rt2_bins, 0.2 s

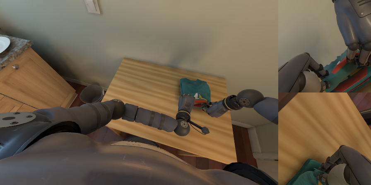R 434 -331 858, 68 14 -72, -74 15 -66, 0, tips 17 35 125, 21 51 126, 2 49 126, -13 47 121, -28 49 110. L 441 -214 859, 60 -19 -78, -77 10 -62, 2, tips 11 -36 125, 22 -51 126, 5 -55 129, -13 -49 122, -27 -49 109. Camera 115 14 1431, 48 11 -87, 22 -98 0

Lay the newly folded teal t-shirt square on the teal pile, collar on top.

0 125 128 123 128 127 125 255 128 128 128 128 128 128 128 128 128 128 128 128 128 128 128 126 128 123 127 125 126 255 128 128 128 128 128 128 128 128 128 128 128 128 128 128 128
